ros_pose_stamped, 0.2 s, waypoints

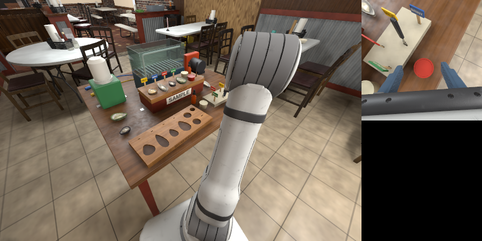R 491 -435 98, 42 -37 -83, -67 -74 -1, 73. Base. Camera -1 115 526, 67 -31 -68, -42 -91 0
pose: {position: {x: 0.4906, y: -0.4348, z: 0.0979}, orientation: {x: 0.891, y: -0.345, z: 0.277, w: 0.102}}
gripper: {position: 0.0730}
base: {forward: 0.0000, left: 0.0000, turn_left: 0.000}

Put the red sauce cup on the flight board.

pose: {position: {x: 0.4906, y: -0.4347, z: 0.0813}, orientation: {x: 0.891, y: -0.344, z: 0.277, w: 0.102}}
